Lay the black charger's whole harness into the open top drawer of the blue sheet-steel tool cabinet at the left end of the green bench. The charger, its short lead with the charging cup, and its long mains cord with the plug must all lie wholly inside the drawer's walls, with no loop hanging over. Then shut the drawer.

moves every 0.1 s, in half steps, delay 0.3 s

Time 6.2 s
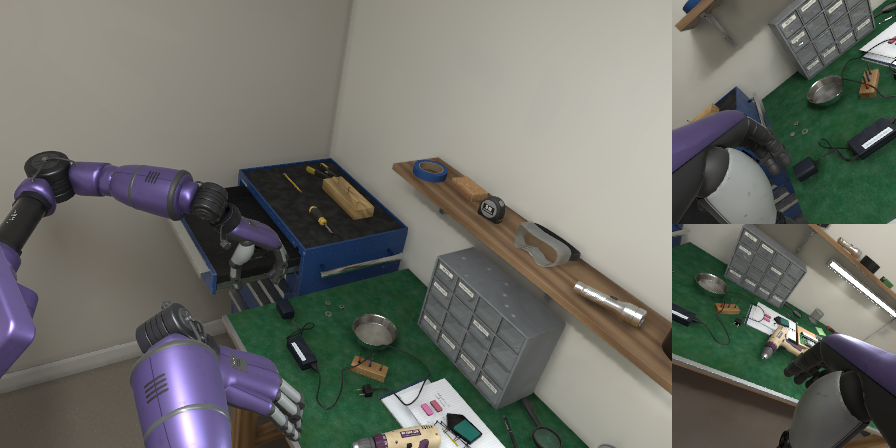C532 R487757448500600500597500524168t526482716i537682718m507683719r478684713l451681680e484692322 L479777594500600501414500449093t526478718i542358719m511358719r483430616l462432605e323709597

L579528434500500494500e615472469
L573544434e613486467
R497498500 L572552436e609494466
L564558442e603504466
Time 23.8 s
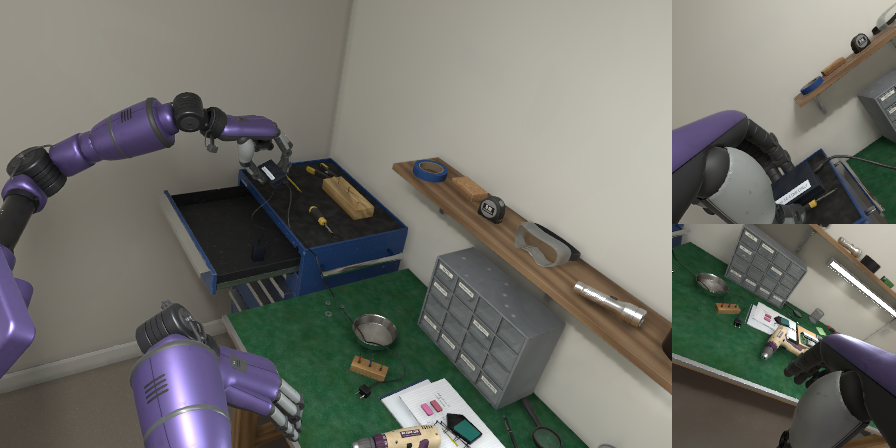C532 R487757448500600500597500524168t526482716i537682718m507683719r478684713l451681680e484692322 L478708646536591521422542454045t526455717i541384719m510384719r482425598l461427589e314706596

L464580554499498504500
L463578556499498504500
L462578557496498504500
L462578557496500504500
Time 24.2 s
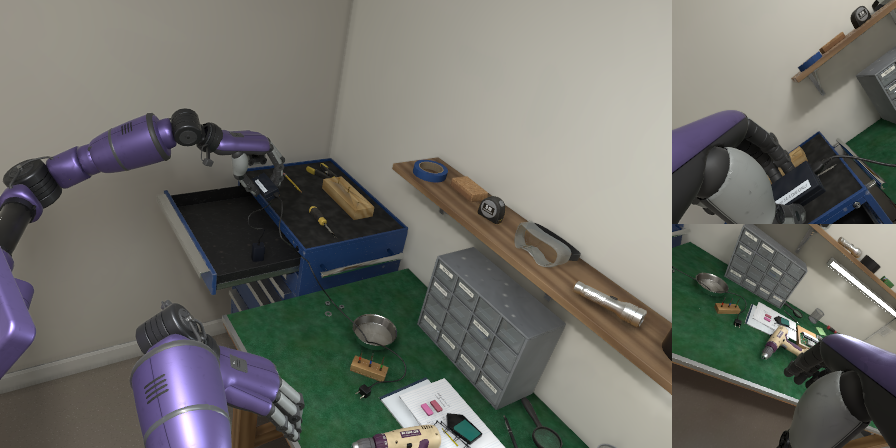C532 R487757448500600500597500524168t526482716i537682718m507683719r478684713l451681680e484692322 L472728659534592520421539454045t526455717i541384719m510384719r482425598l461427589e309717598

L460576556497500506500
L460570550497498506500
L464558543499498504500
L477530525500498503500
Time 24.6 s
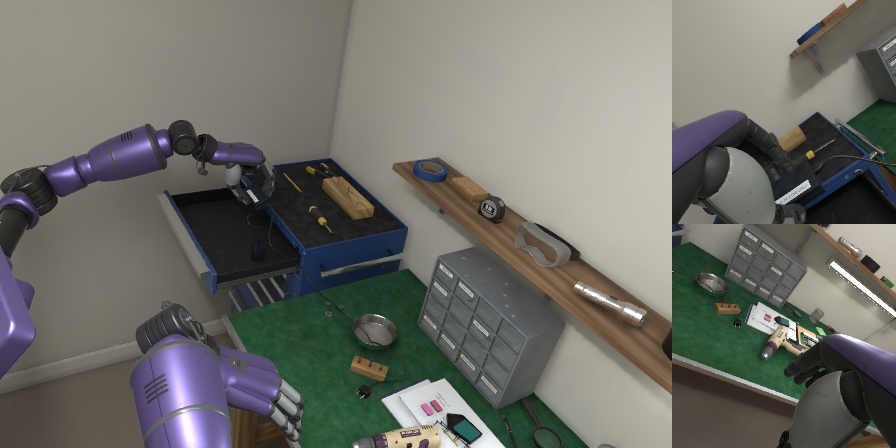C532 R487757448500600500597500524168t526482716i537682718m507683719r478684713l451681680e484692322 L466743670531593517419536453045t526455717i541384719m510384719r482425598l461427589e305725598

L490506508
hold
hold
hold
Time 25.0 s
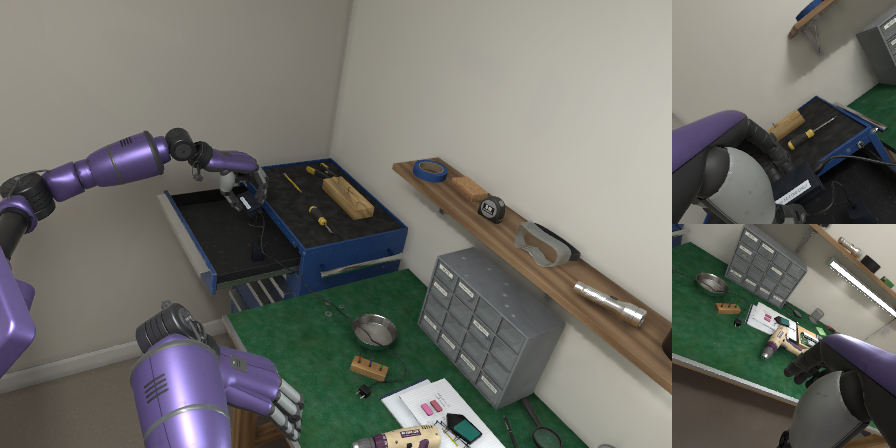C532 R487757448500600500597500524168t526482716i537682718m507683719r478684713l451681680e484692322 L459757679528595515418532452045t526455717i541384719m510384719r482425598l461427589e304729598

hold
hold
L497496494
hold
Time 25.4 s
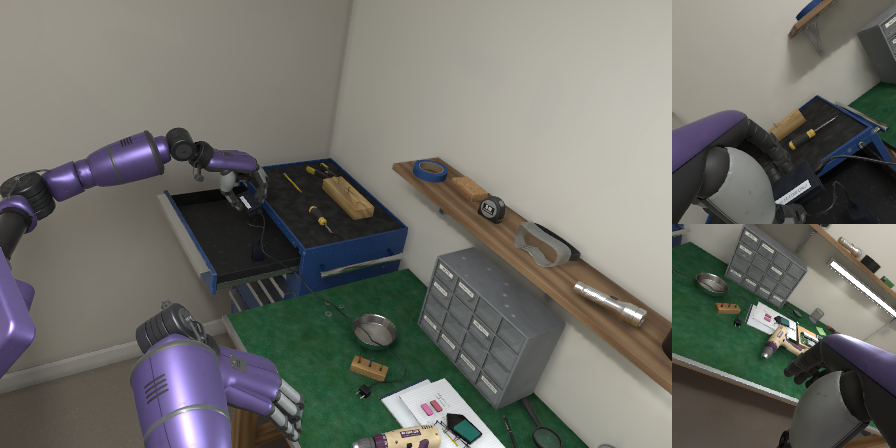C532 R487757448500600500597500524168t526482716i537682718m507683719r478684713l451681680e484692322 L459757679528595516418532452045t526455717i541384719m510384719r482425598l461427589e304729598

hold
hold
hold
L482504538499500501500
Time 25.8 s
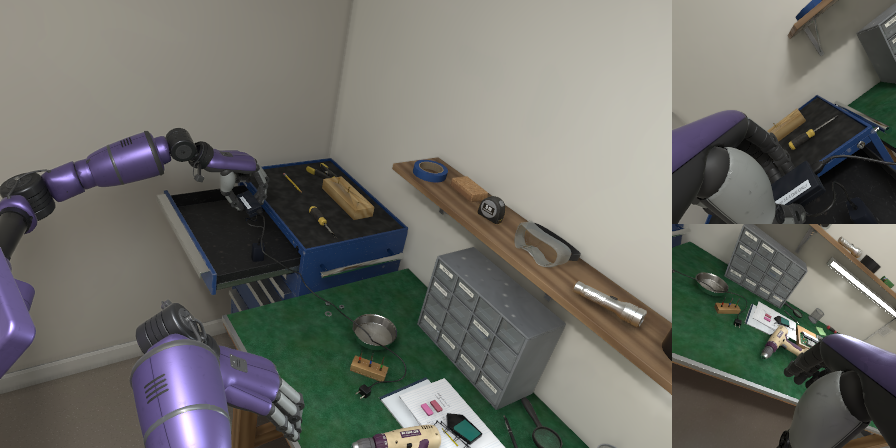C532 R487757448500600500597500524168t526482716i537682718m507683719r478684713l451681680e484692322 L459757679528595516419532452045t526455717i541384719m510384719r482425598l461427589e304729598

L467512578496502504500
L457522596496504504500e555446504
L451526590496502504500
L443536584499502504500
L437540575500502506500
